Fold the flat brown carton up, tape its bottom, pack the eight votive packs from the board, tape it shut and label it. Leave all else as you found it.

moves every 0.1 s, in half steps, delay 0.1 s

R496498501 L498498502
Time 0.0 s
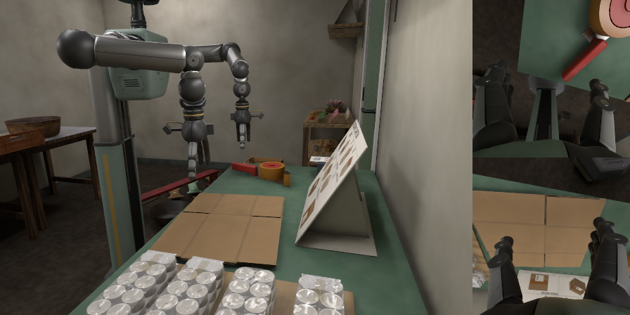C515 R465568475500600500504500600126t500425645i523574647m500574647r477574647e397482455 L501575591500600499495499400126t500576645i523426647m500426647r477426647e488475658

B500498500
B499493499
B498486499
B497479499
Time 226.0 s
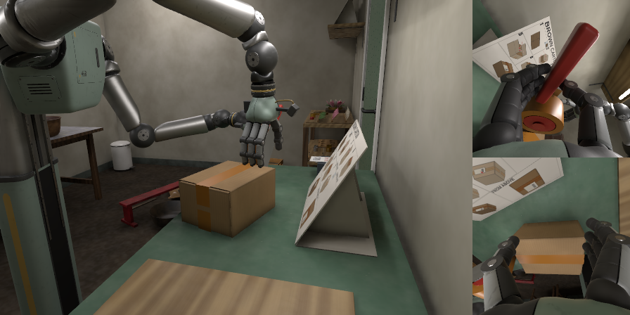C515 R516550445505600508442510419110t500435645i523562646m500563646r477563647e450454401 L527547533580501440484404477018t500518645i523490645m500482647r477473649e400557550

L496508491495500503500
L486490479507500495500e496500487
L476476465521502486500i500501499r500531488e487504483
L471470458528502479500r500533487e482508486
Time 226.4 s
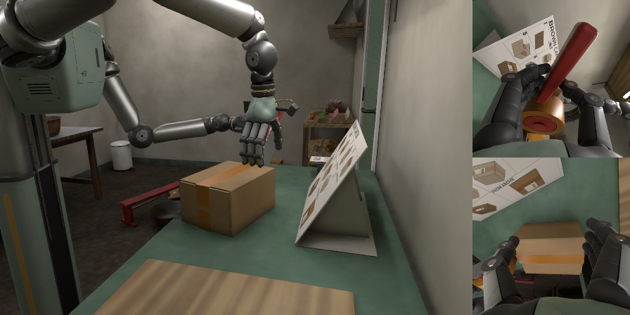C515 R516550445505600508442510419110t500435645i523562646m500563646r477563647e450454401 L526549532581501441481406473018t500518644i523490645m500482647r477473649e398557549

L473470462530502479500e484508489
L475472469528502479500
L481476474526502481500
L487478485521500484500r500530489
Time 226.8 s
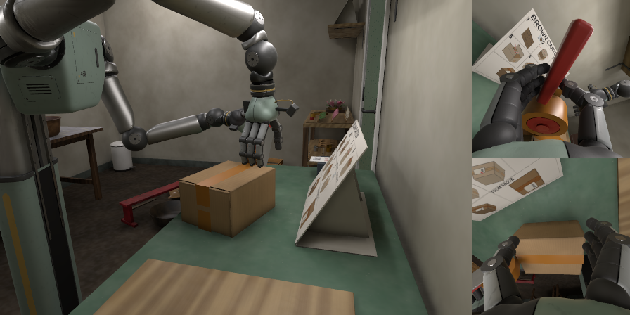C515 R515550445505600508442510419110t500435645i523562646m500563646r477563647e450454402 L521543524580502441466420451017t500518644i523489645m500483646r477475648e393559546

L490476500521500486500
L490466519523500484500
L486454530526502481500i500505499r500526489
L476442532531502477500
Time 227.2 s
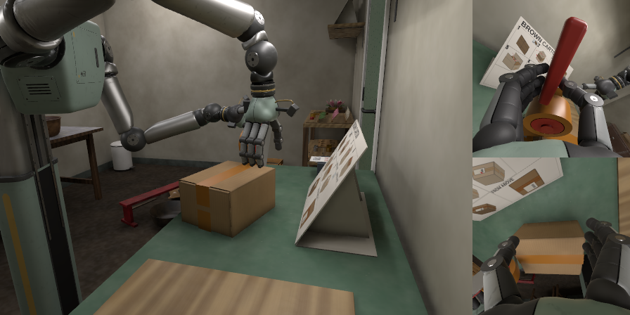C515 R515550445505600509442510419110t500435645i523562646m500563646r477563647e450454402 L519538524581503441457436437017t500518644i523488645m500483646r477478648e392560549

L466436530533500476500
L460430527534500474500
L459434523533500476500
L475456515519500485500
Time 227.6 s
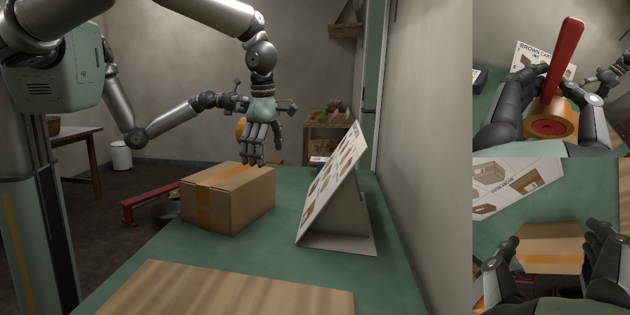C515 R515550445505600508442510419110t500435645i523562646m500563646r477563647e450454402 L513525531581503442447463424017t500518644i523487646m500483646r477479647e392560558

hold
L498496500
hold
L496500501502502498500
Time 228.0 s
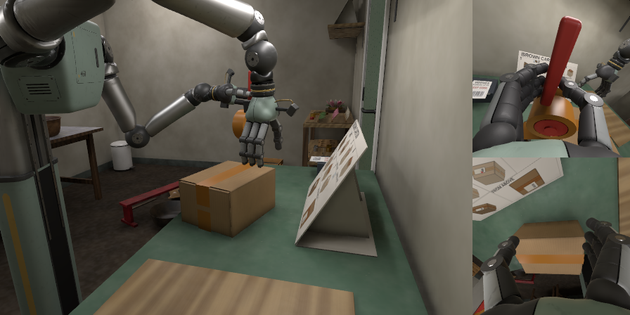C515 R515550445505600508442510419110t500435645i523562646m500563646r477563647e450454402 L510520532581503442445474421016t500518644i523487646m500484646r477480647e391560561

L493516515515506485500
L490532531526512470500
L489540539531514465500
L489540539533514466500
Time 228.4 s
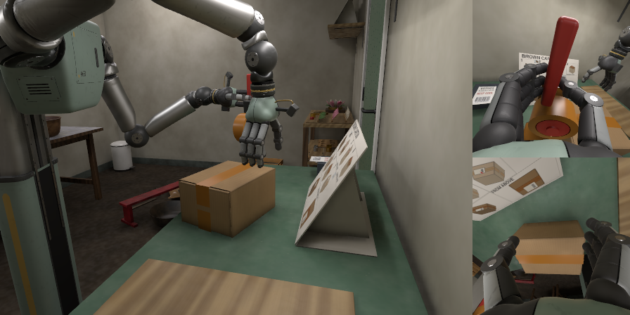C515 R515550445505600509442510419110t500435645i523562646m500563646r477563647e450454402 L509524535579501438439489422016t500518644i523487646m500484646r477481647e389560565

L487542534535514466500i500507497r500521491
L487542534535514464500
L487540534533514464500
L489538535533514466500
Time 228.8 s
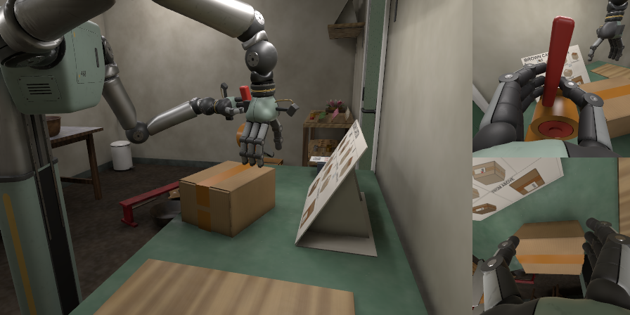C515 R515550445505600508442510419110t500435645i523562646m500563646r477563647e450454402 L507534543571498430433526431016t500518644i523485647m500484646r477483646e387558577

L490538533533514466500i500510497r500518493
L488540532535514466500
L490544531535514466500
L492546529537514466500
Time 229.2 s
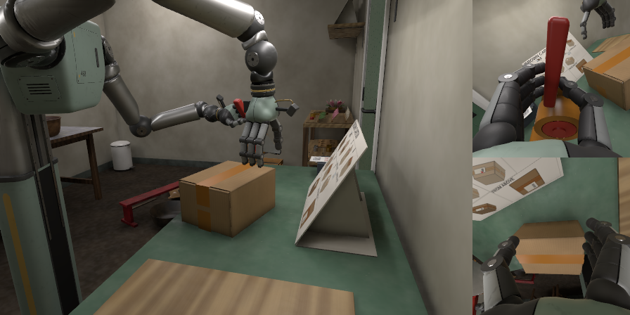C515 R515550445505600508442510419110t500435645i523562646m500563646r477563647e450454402 L505543550563499422437559449016t500518644i523484647m500484646r477484646e387553589

L495552524537514466500i500512496r500516494
L501560516541514469500
L504568511542512471500
L506572509542512471500
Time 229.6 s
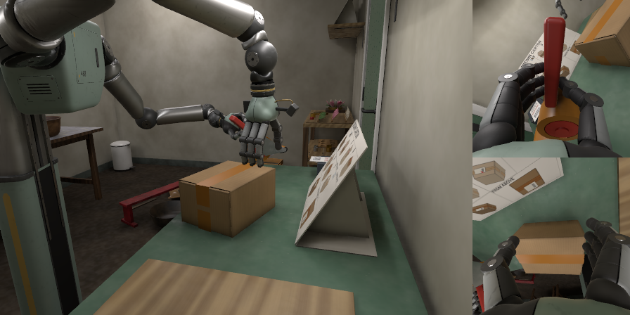C515 R515550445505600508442510419110t500435645i523562646m500563646r477563647e450454402 L504555555555507417451583475016t500518645i523484647m500485646r477486646e392545599

L507572505542512471500
L509572506544512472500i500513495m500513495r500513494
L507570503544514474500
L505562505543516478500
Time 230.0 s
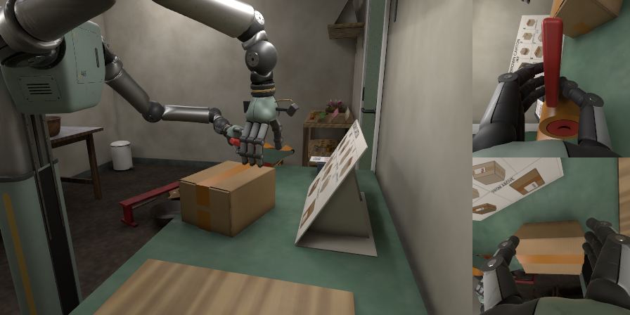C515 R515550445505600508442510419110t500435645i523562646m500563646r477563647e450454402 L506572557550522416468595506016t500519645i523483647m500485646r477487646e398539603

L502548502543520486500
L498530500542524494500i500515494r500512495
L492518500540528504500
L490512500537530509500
